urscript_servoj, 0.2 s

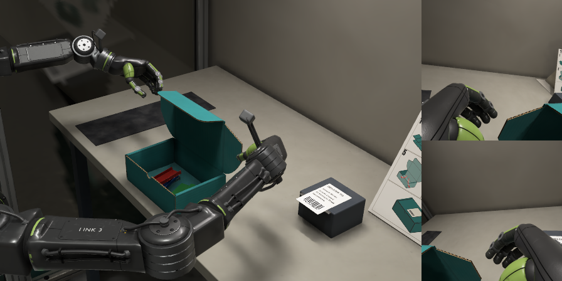R joints 97 50 -93 67 136 -40 16, 655 -212 197, 3 82 -57, 100 0 5, 36, tips 15 21 124, 21 72 125, 4 72 125, -12 73 122, -28 75 109. L joints 99 50 -98 68 140 -38 13, 656 210 197, 4 -82 -58, -100 1 -7, 37, tips 15 -21 124, 21 -73 125, 4 -73 125, -12 -73 121, -27 -75 109. Torso joints 294. Base. Camera -189 -1136 960, 53 68 -50, 79 -62 1
servoj([1.6846, 0.8702, -1.6258, 1.1750, 2.3712, -0.7005, 0.2849]) # right
rq_move(159) # right
set_thumb([0.015, 0.021, 0.124]) # right
set_index([0.021, 0.072, 0.125]) # right
set_middle([0.004, 0.072, 0.125]) # right
set_ring([-0.012, 0.073, 0.122]) # right
set_little([-0.028, 0.075, 0.109]) # right
servoj([1.7278, 0.8689, -1.7082, 1.1845, 2.4516, -0.6602, 0.2228]) # left
rq_move(156) # left
set_thumb([0.015, -0.021, 0.124]) # left
set_index([0.021, -0.073, 0.125]) # left
set_middle([0.004, -0.073, 0.125]) # left
set_ring([-0.012, -0.073, 0.121]) # left
set_little([-0.027, -0.075, 0.109]) # left
set_torso([0.294])
set_base([0.000, 0.000, 0.0000])

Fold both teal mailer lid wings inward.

rq_move(160) # right
set_thumb([0.015, 0.022, 0.124]) # right
set_middle([0.004, 0.073, 0.125]) # right
set_ring([-0.012, 0.074, 0.122]) # right
servoj([1.7260, 0.8679, -1.7075, 1.1826, 2.4516, -0.6599, 0.2215]) # left
set_index([0.020, -0.073, 0.125]) # left
set_little([-0.028, -0.074, 0.109]) # left
set_base([0.000, 0.000, -0.0003])
